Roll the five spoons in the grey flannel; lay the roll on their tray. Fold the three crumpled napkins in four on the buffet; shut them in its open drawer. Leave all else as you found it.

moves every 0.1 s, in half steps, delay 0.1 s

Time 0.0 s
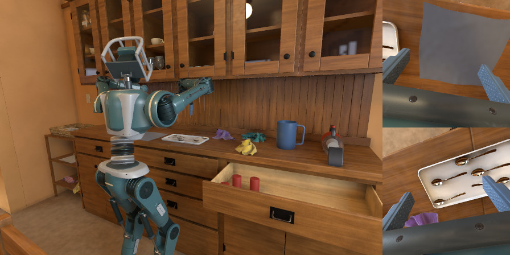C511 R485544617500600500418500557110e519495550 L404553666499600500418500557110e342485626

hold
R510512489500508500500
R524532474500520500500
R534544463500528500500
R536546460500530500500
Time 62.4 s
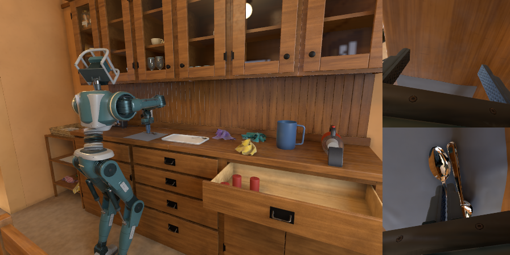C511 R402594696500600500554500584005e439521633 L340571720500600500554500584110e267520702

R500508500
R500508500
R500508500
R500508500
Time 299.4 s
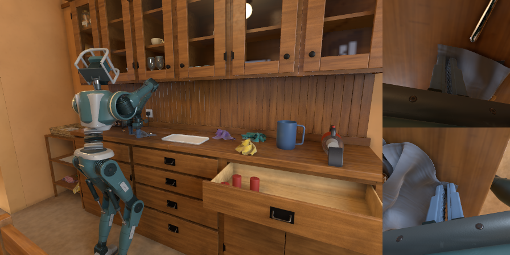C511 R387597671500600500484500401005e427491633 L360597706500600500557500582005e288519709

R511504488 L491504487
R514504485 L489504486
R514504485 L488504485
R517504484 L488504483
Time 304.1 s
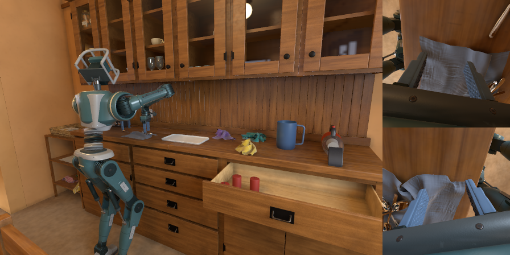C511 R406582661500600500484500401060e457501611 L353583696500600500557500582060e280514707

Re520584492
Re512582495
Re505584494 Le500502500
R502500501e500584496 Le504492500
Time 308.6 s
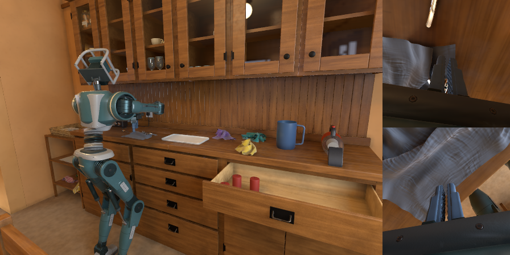C511 R375586676501600500540500408006e436533633 L368587721500600500556500583006e296517710

R498532499 L500530500
R500536500 L500532500
R502534501 L500528500
R500526500 L500522500
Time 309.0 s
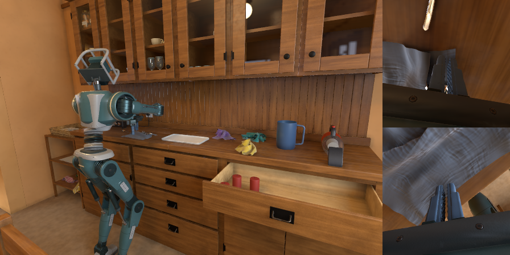C511 R374592676500600500543500410006e436537633 L368593721500600500556500583006e296519710

R502516501 L500514500e504498500
R500508500 L500508500
R500502500
hold
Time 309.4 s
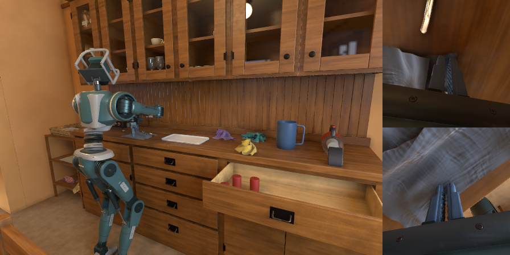C511 R374597676500600500543500410006e435539633 L368596721500600500556500583006e297520711

hold
R500500500
R500502500 L500502500
R500504500 L500504500
R500506500 L500504500
L500504500
R500504500
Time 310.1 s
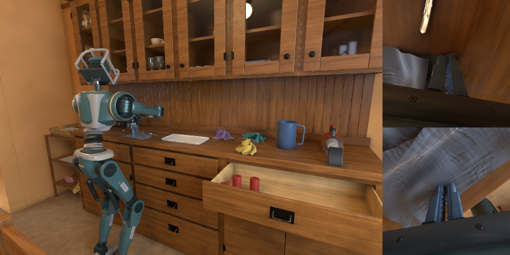C511 R374597676500600500543500410006e435539633 L369597721500600500556500583006e297520711

R500504500 L500504500
R500506500
L503504504
L505504507
R500504500 L507504508
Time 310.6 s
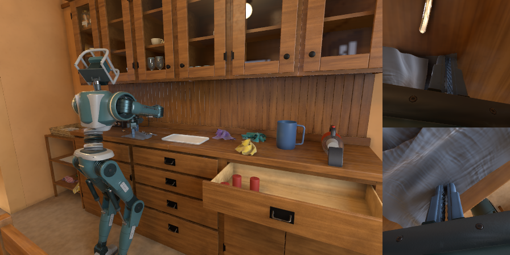C511 R374597676500600500543500410006e435539633 L369597721500600500556500583006e298521711

L506504510
L509504513
L511504514
L512504515
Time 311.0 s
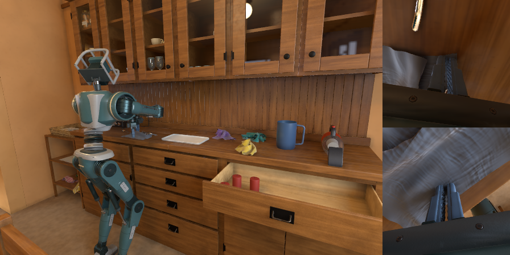C511 R374597676500600500543500410006e435539633 L370597723500600500556500583006e300521711

L514504516
L514504516
L516504517
L515504519
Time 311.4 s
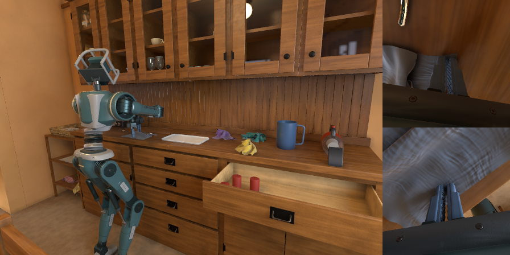C511 R374597676500600500543500410006e435539633 L373597727500600500556500583006e303522711

L515504519
L515504519
L515504519
L513504518
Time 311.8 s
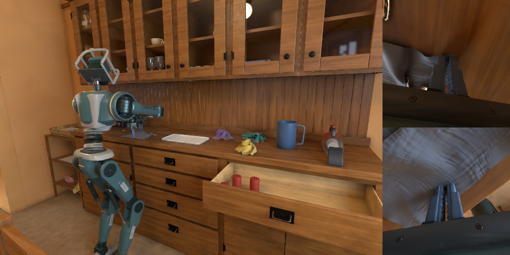C511 R374597676500600500543500410006e435539633 L377597730500600500556500583006e307523710

L512504515
L512504515
L512504513
L510504512
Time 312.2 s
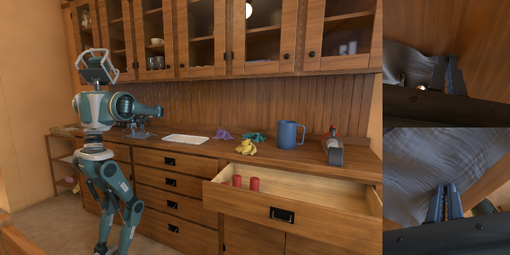C511 R374597676500600500543500410006e435539633 L379597734500600500556500583006e311524710

L508504511
L505504507
L502504505
hold
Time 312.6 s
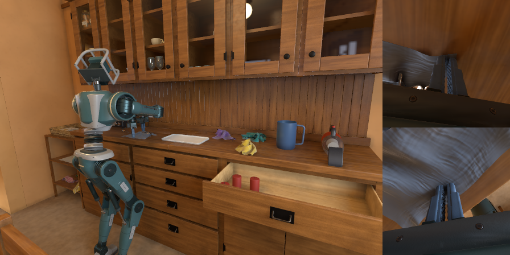C511 R374597676500600500543500410006e435539633 L381597736500600500556500583006e313524710

L501504503
hold
hold
R500498500 L501498503
R500492500 L501490503
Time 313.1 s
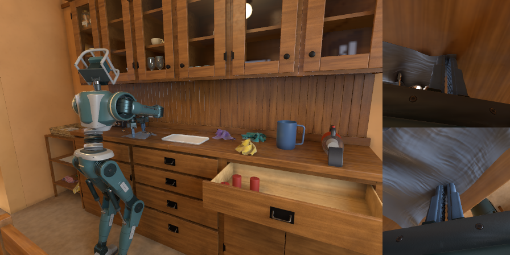C511 R374597676500600500543500410006e435539633 L381597736500600500556500583006e313524710

R500478500 L500478500
R500466500 L498466499
R500462500 L500462500
R503464499 L501464498
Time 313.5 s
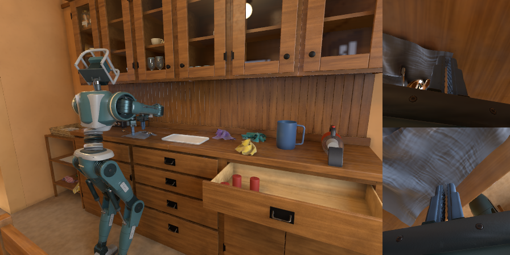C511 R374592676500600500543500410006e436537633 L381592736500600500556500583006e312522710

R511476501500506500500 L495476488500504500500
R523486503501512498500 L488488479500508500500
R538492505500520500500 L482496464497510501500e472490502
R547494508500526500500 L478496455498512499500e463486502
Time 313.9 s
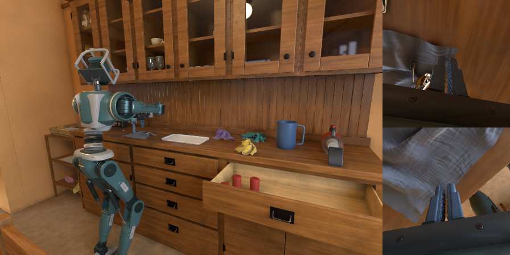C511 R377587676500600500537500407006e437534633 L379587733500600500559500581006e310520710

R558494509500532500500 L474494444500516500500
R565490508500534500500 L471494438500518500500
R569490510500534500500 L469494437500518500500
R567490509500534500500 L469494437500518500500
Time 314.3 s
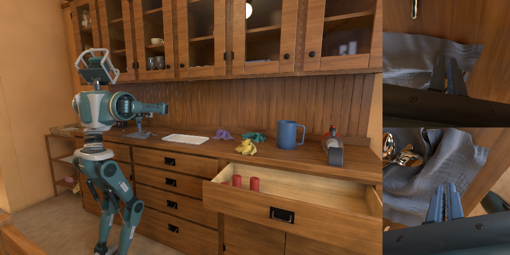C511 R390585678500600500514500401006e444533628 L373586721500600500568500573006e301517711

R562492511500534500500 L472494439499518502500
R553494511500532500500 L478498442499518502500e479494498
R543500517500532500500 L488502440497522501500e489494499
R535504524500532500500 L499508435498528499500e504496500
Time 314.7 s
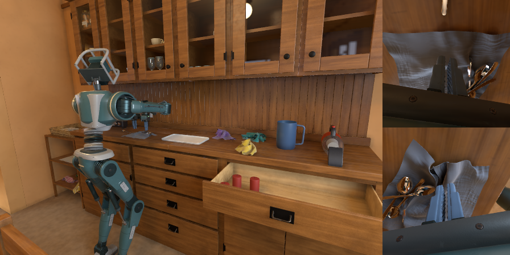C511 R403584680500600500489500401006e450532623 L368585707500600500578500563006e294516710

R531508527500534500500 L504510430500530500500
R531506527500534500500 L503510428500532500500
R529506526500532500500 L502508429500530500500
R526506524500530500500 L501508436499526502500
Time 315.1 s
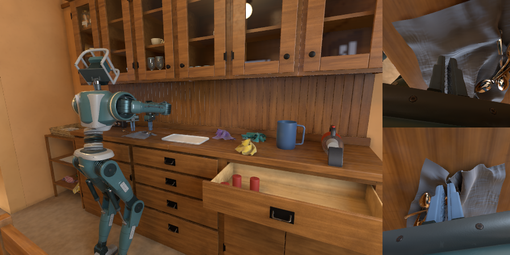C511 R410585686500600500464500407006e450533622 L368587692500600500590500543006e296516710

R521504520500526500500 L502508447499522502500
R519502516500520500500 L503506459500518500500
R512502511501512498500 L501504471498512499500
R507502508501508498500 L500502482498508499500
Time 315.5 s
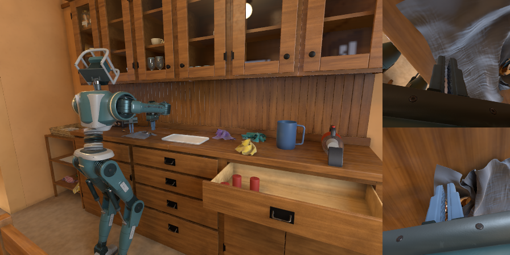C511 R415586690500600500449500414006e449533623 L369588682500600500596500529006e301517711

hold
L501500498
hold
hold
R503506499 L500504500
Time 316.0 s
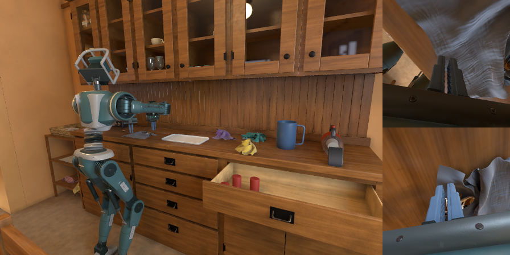C511 R415586691500600500447500415006e449533624 L369589680500600500596500527006e302517711

R504512497 L503510499
R506522496 L504518497
R507530495 L504522497502500501500
R508534493499502502500 L504524497
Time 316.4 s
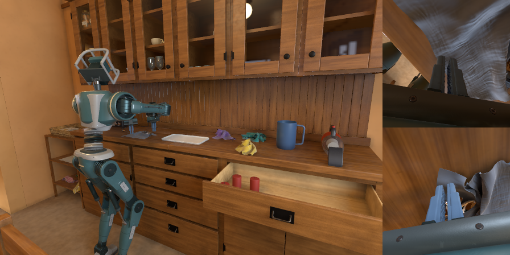C511 R416590690501600500447500415006e449534623 L369591680500600500596500527006e303518711

R507532495 L504524497
R506524496 L501520498
R504516497 L501514498
hold
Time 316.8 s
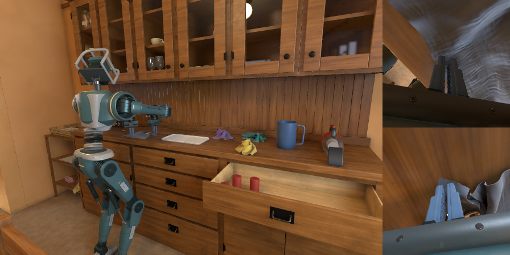C511 R417596689500600500446500416006e450537622 L370596679500600500596500527006e304521711

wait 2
R500500500
R500502500 L500502500
R500504500
R500506500 L500504500
